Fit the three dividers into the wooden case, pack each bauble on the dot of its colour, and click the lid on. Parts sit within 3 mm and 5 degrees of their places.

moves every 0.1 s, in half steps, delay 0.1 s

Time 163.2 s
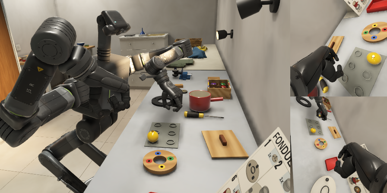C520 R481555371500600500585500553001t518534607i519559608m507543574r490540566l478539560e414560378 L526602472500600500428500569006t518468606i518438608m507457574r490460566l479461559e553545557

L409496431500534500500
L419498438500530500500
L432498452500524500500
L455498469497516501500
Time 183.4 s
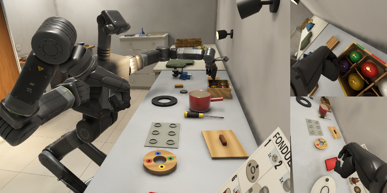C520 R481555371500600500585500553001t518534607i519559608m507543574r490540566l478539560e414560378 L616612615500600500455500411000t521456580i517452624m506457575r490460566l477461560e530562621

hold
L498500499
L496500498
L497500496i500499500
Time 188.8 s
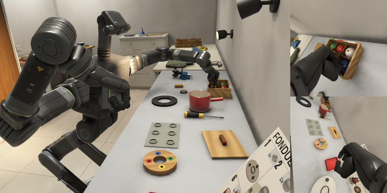C520 R481555371500600500585500553001t518534607i519559608m507543574r490540566l478539560e414560378 L608612585500600500424500436000t521456580i518454624m506457575r490460566l477461560e529562622

L499492502i499497501
L500486500i499498501
L500472500i500499500
L498462499i500501500
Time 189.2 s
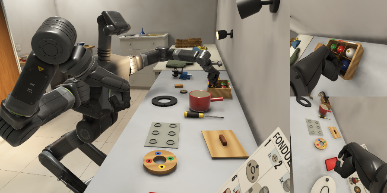C520 R481555371500600500585500553001t518534607i519559608m507543574r490540566l478539560e414560378 L608610585500600500424500436000t521456580i517452625m506457575r490460566l477461560e529562622

L497458501i500499500
L497460501i500499500
L499472502
Li500501500
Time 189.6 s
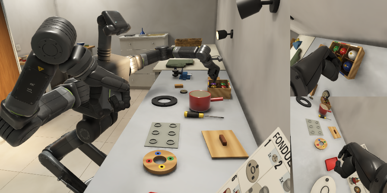C520 R481555371500600500585500553001t518534607i519559608m507543574r490540566l478539560e414560378 L608603585500600500424500436000t521456580i517452624m506457575r490460566l477461560e529561622

Li500502500
Li500501500
Li500499500
hold
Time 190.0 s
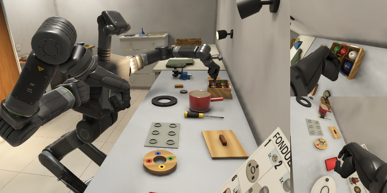C520 R481555371500600500585500553001t518534607i519559608m507543574r490540566l478539560e414560378 L608602585500600500424500436000t521456580i517453624m506457575r490460566l477461560e529560622

hold
hold
Li500498501
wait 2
Lt500500502i499496501
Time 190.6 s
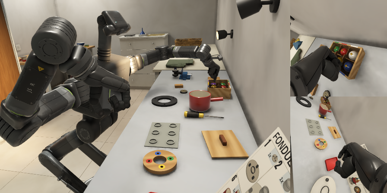C520 R481555371500600500585500553001t518534607i519559608m507543574r490540566l478539560e414560378 L608602585500600500424500436000t521456580i518453624m506457575r490460566l477461560e529560622

Lt499501515i499483504m500499511
Lt497517537i501462504m499490531l501500499
Lt495545540i504453501m499461546
Lt496551525i506463497m501441536
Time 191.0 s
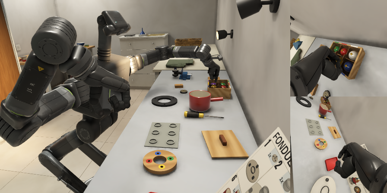C520 R481555371500600500585500553001t518534607i519559608m507543574r490540566l478539560e414560378 L608602585500600500424500436027t518473618i518419629m505444609r490460566l478461560e529560622

Lt498537506i505479496m501457516l501500500
Lt499517498i503488497m501476501
Lm500490500
hold
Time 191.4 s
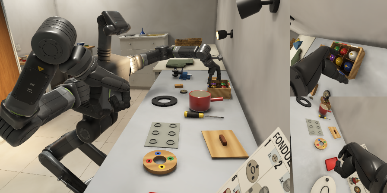C520 R481555371500600500585500553001t518534607i519559608m507543574r490540566l478539560e414560378 L608602585500600500424500436096t515511623i523397625m506397625r490460566l479461559e529560622

hold
L492498471500508500500t500495501i500505500m500508499
L485496439500518500500t500489501i500511500m500512499e513488486
L478496407500528500500t500487501i500510500m500511500
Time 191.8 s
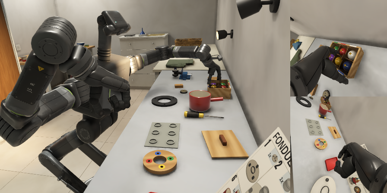C520 R481554371500600500585500553001t518534607i519559608m507543574r490540566l478539560e414560378 L607602582500600500422500438093t515508624i523400626m506399625r490460566l479461559e530560621

L476494393500532500500t500488500i501506498m500511500
L475494383500536500500t500489500i501507499m500512500
L475494381498534499500t500488500i500512500m500512500
L475494383498534499500t500488500i500513500m500512500e535484455
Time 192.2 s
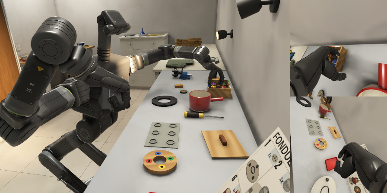C520 R481555371500600500585500553001t518534607i519559608m507543574r490540566l478539560e414560378 L602601558500600501409500459060t515491625i524415625m506417625r490460566l479461559e536558614

L475494383499530502500t500490500i500513500m500512500
L475492383500528500500t500491500i500511500m500510500
L473494382500526500500t500492500i500505500m500505500
L472496384498526499500t500497500i500504500m501503500
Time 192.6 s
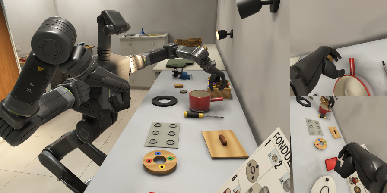C520 R481555371500600500585500553001t518534607i519559608m507543574r490540566l478539560e414560378 L598601538500600501403500475036t515480625i524428625m506429625r490460566l479461559e542556606

L473494382497524501500t500501500i500501500m501500500e537486424
L475494386497520501500t500496499i500503500m500503500r500500499l500500499e534484421
L475494383500518500500t500498500i500501500m500501500r500499500l501500500e532482411
L475494383500516500500t500496500i500501500m500501500r500500499l501500500
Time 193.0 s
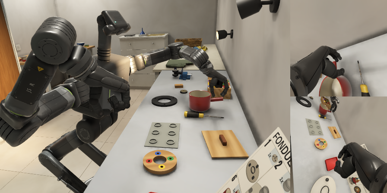C520 R481555371500600500585500553001t518534607i519559608m507543574r490540566l478539560e414560378 L593600515500600500400500490030t515476624i524431625m506431625r490460566l479461559e549553592

L475494383500514500500t500501500m500499500r500500501l500500501
L475494383498512499500t500501500
L474494385498510499500i500499500e511490399
L474494385498508499500
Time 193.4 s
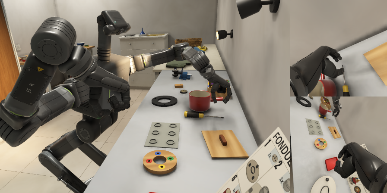C520 R481555371500600500585500553001t518534607i519559608m507543574r490540566l478539560e414560378 L588599491500600500400500499030t515476624i524431625m506431625r490460566l479461560e554552573

L474494385498508499500
L474494385
L474494385e484500381
L476494388e475496386
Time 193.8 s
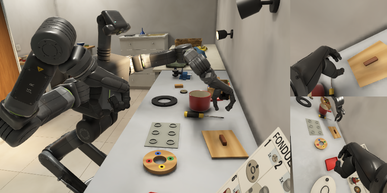C520 R481555371500600500585500553001t518534607i519559608m507543574r490540566l478539560e414560378 L583599465500600500400500504030t515476624i524430625m506431625r490460567l478461560e553551546

L477494396e469496389
L480494413
L483496434
L491496464
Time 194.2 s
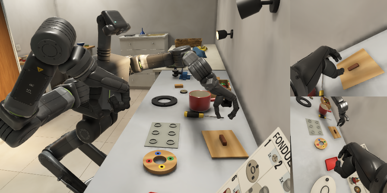C520 R481555371500600500585500553001t518534607i519559608m507543574r490540566l478539560e414560378 L579598449500600500400500504030t515476624i524430625m506431625r490460567l478461560e549550531

L495496487
hold
L500498504500500500500
hold
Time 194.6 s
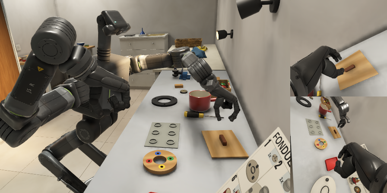C520 R481555371500600500585500553001t518534607i519559608m507543574r490540566l478539560e414560378 L579598445500600500400500504030t515476624i524430625m506431625r490460567l478461560e547551526

hold
L498520504
L498540504
L499556506
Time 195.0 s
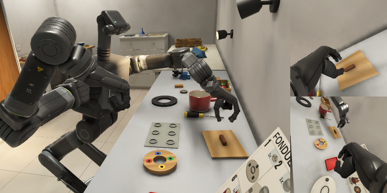C520 R481555371500600500585500553001t518534607i519559608m507543574r490540566l478539560e414560378 L579600445500600500400500504030t515476624i524430625m506431625r490460567l478461560e547551526

L499556506
L497556505e503526499
L497554505500502500500
L498540504
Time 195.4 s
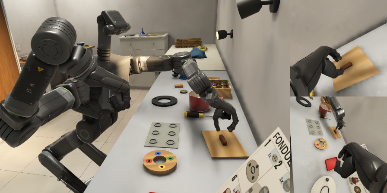C520 R481555371500600500585500553001t518534607i519559608m507543574r490540566l478539560e414560378 L579612446500600500400500504030t515476624i524430625m506431625r490460567l478461560e548557527

L500530504
L498530504
L498538504
L499536502
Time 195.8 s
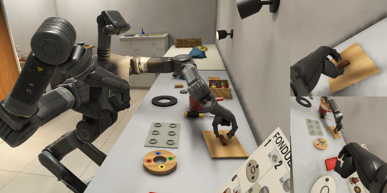C520 R481555371500600500585500553001t518534607i519559608m507543574r490540566l478539560e414560378 L578619446500600500400500504030t515476624i524430625m506431625r490460567l478461560e549561527

L499524502
L499512502
hold
hold
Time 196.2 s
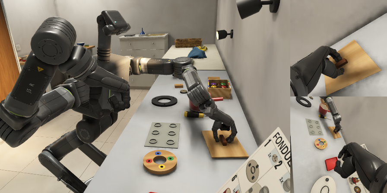C520 R481555371500600500585500553001t518534607i519559608m507543574r490540566l478539560e414560378 L579624446500600500400500505030t515476624i524430625m506431625r490460567l478461560e549564527

Lt500495500i500505500m500505500
hold
L498500504t500494500i500505500m500505500
Lt500494500i500505500m500505500
Lt500494500i500505500m500505500
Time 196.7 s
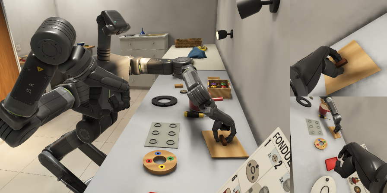C520 R481555371500600500585500553001t518534607i519559608m507543574r490540566l478539560e414560378 L578623446500600500400500505023t515474625i524435625m506435625r490460567l478461560e549564527

Lt500493499i500505500m500505500
Lt500492499i499500500m500500499
Lt500492499
Li500499500m500499500
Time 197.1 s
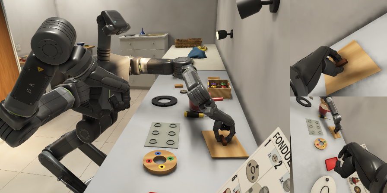C520 R481555371500600500585500553001t518534607i519559608m507543574r490540566l478539560e414560378 L579623446500600500400500505015t515469625i524439626m506439625r490460567l478461560e549564527

Lt500493500
Lt500495498i500503499m500502499r500500499l500500499
Lt501489496i499507498m499505498r500500497l500500498
Lt502483494i498510497m499508497l501500497
L501500503t502482494r500500497
L501490503m500507497r500500497l501499497
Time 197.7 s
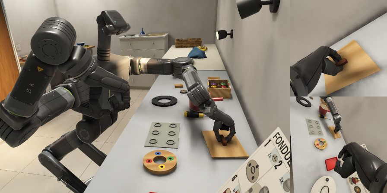C520 R481555371500600500585500553001t518534607i519559608m507543574r490540566l478539560e414560378 L578624446499600500400499505012t515466624i523439625m506439625r490460564l478461558e549565527

L501472503r500500497
L499446502r500500497l500500498e498468499
L496422503r500500497l500500498e497454501
L497404505e496448505
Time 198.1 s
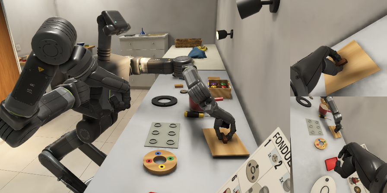C520 R481555371500600500585500553001t518534607i519559608m507543574r490540566l478539560e414560378 L579619446500600500400500504011t515465624i523439625m506439625r490460561l479460555e549562527

L501390507r500499497l500499498e494446504
L508392524e498446521
L517406553500502500500
L526436584r500499499l500499499
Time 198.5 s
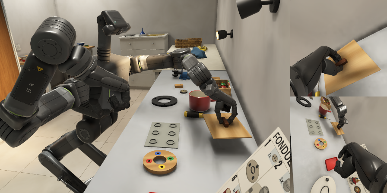C520 R481555371500600500585500553001t518534607i519559608m507543574r490540566l478539560e414560378 L579598449500600500400500505011t515465624i523439625m506439625r490459557l478459552e549549532

L533466605500504500500
L535488615500504500500e525496610
L537496616500506500500r499499499l500500499e518502613
L535498615e509502613
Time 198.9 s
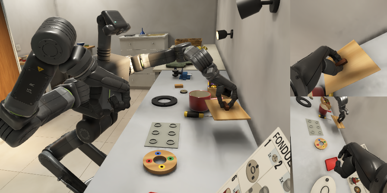C520 R481555371500600500585500553001t518534607i519559608m507543574r490540566l478539560e414560378 L585592466500600500400500507011t515465624i523439625m506439625r490458557l478458551e553548547

L537496616500504500500e503506608
L536496618500504500500e496508609
L536498618500504500500e490514607
L537498616499504502500e484512601
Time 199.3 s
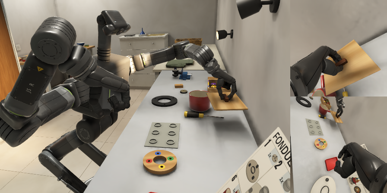C520 R481555371500600500585500553001t518534607i519559608m507543574r490540566l478539560e414560379 L593592491501600500401501510011t515465624i523439625m506439625r490458556l478458551e553549575

L537498616501504503500e479510594
L535496615502504501500
L535498615500504500500
L537498616500504500500
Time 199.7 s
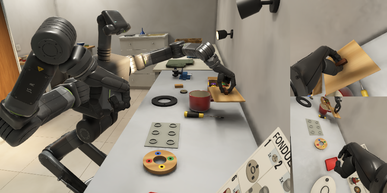C520 R481555371500600500585500553001t518534607i519559608m507543574r490540566l478539560e414560378 L600592510500600500401500513011t515465624i523439625m506439625r490458556l478458551e550551589

L537498616500506500500
L535498615e461512572
L536498618500504500500e459508567
L537496616500504500500
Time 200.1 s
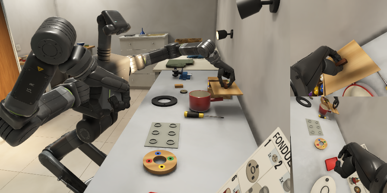C520 R481555371500600500585500553001t518534607i519559608m507543574r490540566l478539560e414560378 L607592532500600500401499516011t515465624i523439625m506439625r490458556l478458551e543555604

L536496613500504500500
L535498615499504497500
L535498615501504498500
L537498616500504500500
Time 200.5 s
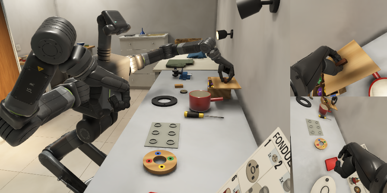C520 R481555371500600500585500553001t518534607i519559608m507543574r490540566l478539560e414560378 L615592557500600500402500519011t515465624i523439625m506439625r490458556l478458551e534558617

L538496614500504500500
L535498615500504500500e479502521
L535498615501504498500
L534498612501504498500
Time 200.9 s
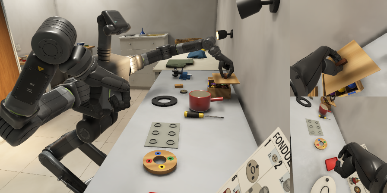C520 R481555371500600500585500553001t518534607i519559608m507543574r490540566l478539560e414560378 L622592576500600500402500522011t515465624i523439625m506439625r490458556l478458551e531559620

L534498608501504498500
L527512586500504500500
L516530554
L507534526
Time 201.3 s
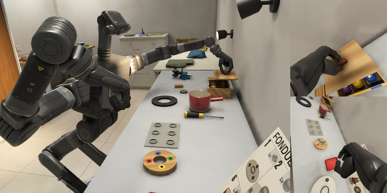C520 R481554371500600500585500553001t518534607i519559608m507543574r490540566l478539560e414560378 L629594598500600500403500524011t515465624i523439625m506439625r490458556l478458551e531561620

L500520509
hold
hold
hold
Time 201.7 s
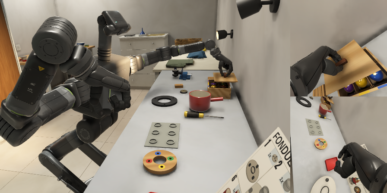C520 R481554371500600500585500553001t518534607i519559608m507543574r490540566l478539560e414560378 L630598600500600500403500525011t515465624i523439625m506439625r490458556l478458551e531561620

hold
hold
L498496499
L498494499
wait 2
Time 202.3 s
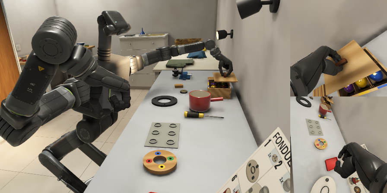C520 R481554371500600500585500553001t518534607i519559608m507543574r490540566l478539560e414560378 L630598600500600500403500525011t515465624i523439625m506439625r490458556l478458551e531561620

hold
L480506495500502500500
L463514489
L452518488498502499500
L454514489498502499500
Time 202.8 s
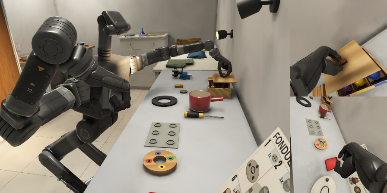C520 R481555371500600500585500553001t518534607i519559608m507543574r490540566l478539560e414560378 L626600599500600500403500525011t515465624i523439625m506439625r490458556l478458551e527563624

L466514492
L478514496t501483494r500499500
L489516499
L496516500
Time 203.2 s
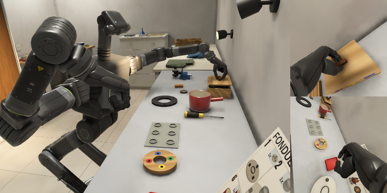C520 R481554371500600500585500553001t518534607i519559608m507543574r490540566l478539560e414560378 L620603598500600500403500526011t515465624i523439625m506439625r490458556l478458551e523564627

L498514499
L498512499
L497508501
L497506501
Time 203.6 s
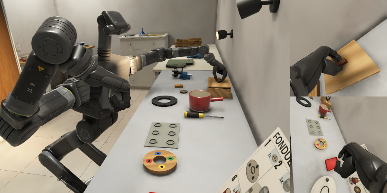C520 R481554371500600500585500553001t518534607i519559608m507543574r490540566l478539560e414560378 L620606597500600500403500526011t514465624i523439625m506439625r490457556l478458551e522564628

hold
hold
hold
L500504500
L500508500
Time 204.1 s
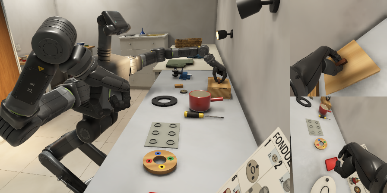C520 R481554371500600500585500553001t518534607i519559608m507543574r490540566l478539560e414560378 L620607597500600499403500526011t515465624i523439625m506439625r490457556l478458551e522565628

L497514501
L497518501
L499522502
L499526502t502485495m500508496
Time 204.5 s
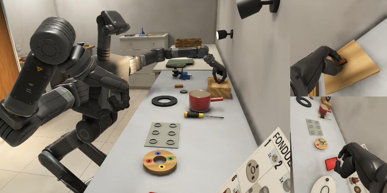C520 R481555371500600500585500553001t518534607i519559608m507543574r490540566l478539560e414560378 L620608597501600499403501526011t514465624i523439625m506439625r490457556l478458551e522565628

hold
Lt502483494m499507497
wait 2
L499516502
L499506502
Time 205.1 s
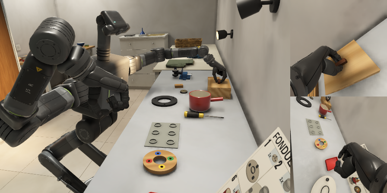C520 R480555371500600500585500553001t518534607i519559608m507543574r490540566l478539560e414560378 L620608597501600499403501526011t514465624i523439625m506439625r490457556l478458551e522565628

L499500502
L499496502
hold
hold
